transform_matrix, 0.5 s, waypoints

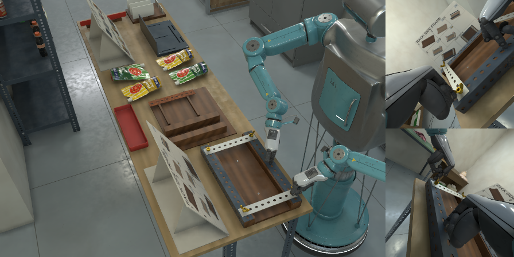R 442 45 907, 12 14 -98, 64 75 18, 0, tips 21 44 80, 17 48 125, 6 44 75. L 440 229 917, 17 -2 -98, -98 10 -17, 0, tips 21 -44 80, 18 -44 123, 6 -44 75. Base. Camera 1116 949 2178, -26 -67 -70, -92 39 -3
right matrix: -0.761 0.638 0.116 0.442 0.649 0.748 0.142 0.045 0.004 0.183 -0.983 0.907; gripper: 0.000; thumb: 0.021 0.044 0.080; index: 0.017 0.048 0.125; middle: 0.006 0.044 0.075
left matrix: -0.099 -0.980 0.172 0.440 -0.995 0.098 -0.016 0.229 -0.002 -0.173 -0.985 0.917; gripper: 0.000; thumb: 0.021 -0.044 0.080; index: 0.018 -0.044 0.123; middle: 0.006 -0.044 0.075
base: 0.000 0.000 0.000

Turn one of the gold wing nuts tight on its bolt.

right matrix: -0.757 0.645 0.107 0.442 0.654 0.745 0.132 0.043 0.006 0.169 -0.986 0.898; thumb: 0.022 0.044 0.081; index: 0.016 0.052 0.126
left matrix: -0.098 -0.980 0.174 0.447 -0.995 0.097 -0.015 0.197 -0.002 -0.175 -0.985 0.917; thumb: 0.021 -0.044 0.081; index: 0.017 -0.049 0.125
